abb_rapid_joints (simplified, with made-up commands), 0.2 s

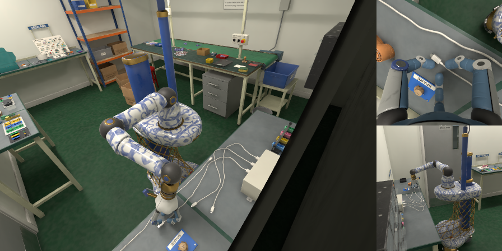R joints 90 86 80 104 73 -85 110, 409 -382 22, -2 -33 -94, 6 94 -33, 24, tips 0 -18 134, 18 11 133, -18 11 133. Torso joints 522. Base. Camera 724 -497 759, -56 54 -63, 73 68 -7
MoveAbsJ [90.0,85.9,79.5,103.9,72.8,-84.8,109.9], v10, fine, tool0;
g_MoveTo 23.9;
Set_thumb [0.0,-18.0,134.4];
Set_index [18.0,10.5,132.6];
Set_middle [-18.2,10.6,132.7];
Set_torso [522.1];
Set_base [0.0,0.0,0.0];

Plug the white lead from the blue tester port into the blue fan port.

g_MoveTo 13.8;
Set_thumb [0.0,5.0,125.4];
Set_index [17.9,10.3,133.0];
Set_middle [-18.5,10.6,132.9];
Set_base [0.1,0.0,0.0];
